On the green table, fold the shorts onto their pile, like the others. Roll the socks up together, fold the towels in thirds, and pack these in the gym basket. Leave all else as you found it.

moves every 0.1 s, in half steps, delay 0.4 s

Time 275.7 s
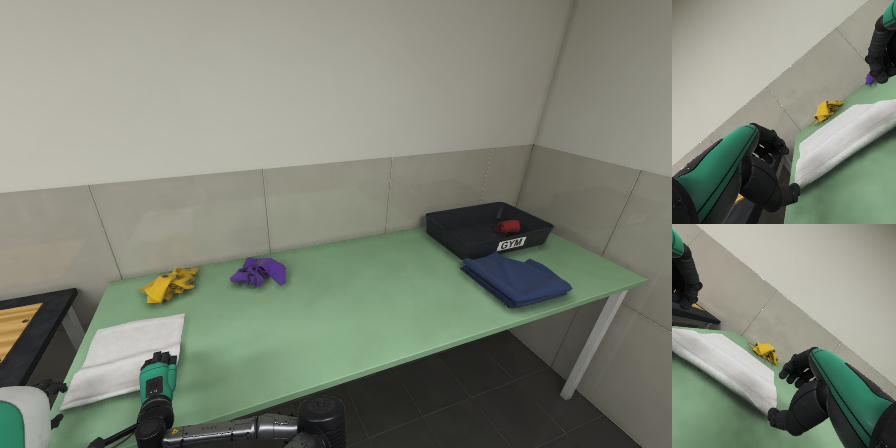C527 R389679385472573562470432567044t515517624i521576625m504577625r488577622l472579609e495660344 L339679366480573565521568430044t515482624i521424625m504424625r487423622l473421609e287666262

R476470563472500488500 L476468565469500491500
R470474574474500488500 L472474575471500491500
R470478576474498488500e439470531 L472478577473500492500
R470482578474500488500e437468529 L472484577473500492500
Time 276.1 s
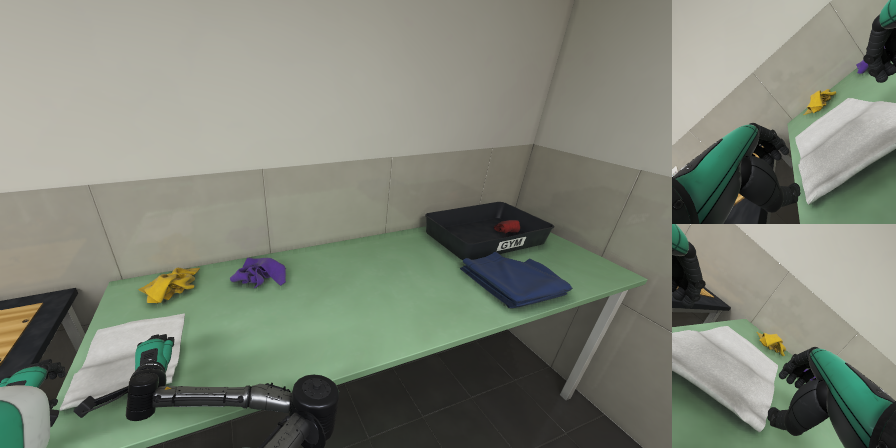C527 R387670390481587545465451580044t515517624i521576625m504577625r488577622l472579609e490653350 L338670371485587547525549417044t515483624i521424625m504424625r487423622l473421609e287660272

R472484575475500490500 L472484575475500492500
R479490555483500491500 L479488555481500493500
R487492534491500495500 L487492534488500496500
R494496515 L494498513
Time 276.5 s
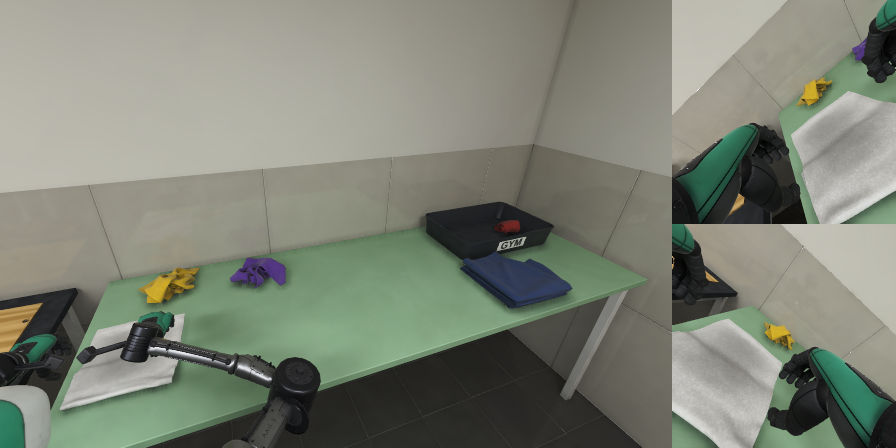C527 R382665403489596526461471587044t515517624i521576625m504577625r488577622l472579609e479648356 L333665384491596528527529408044t515483624i521424625m504424625r487423622l473421609e292655286

L497498504
R502500500
R502500500500500500500 L500500500
hold
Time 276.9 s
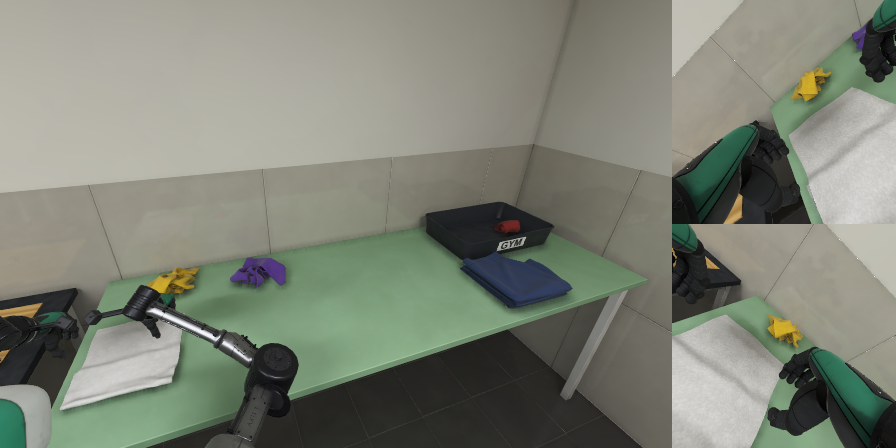C527 R378663414495599513459486590044t515517624i521576625m504577625r488577622l472579609e468644360 L329663395496599513527514405044t515483624i521424625m504424625r487423622l473421609e297650297

hold
R500512502498500500500t500494500i500506500m500505500r500506500l500506500 L499512504498500500500t500506500i500494500m500494500r500494500l500495500
R499526508496500499500 L498526510496500497500t500509500i500491500m500491500r500491500l500494500
R500544516494500499500m500504500 L497544518494500497500m500493500r500493500
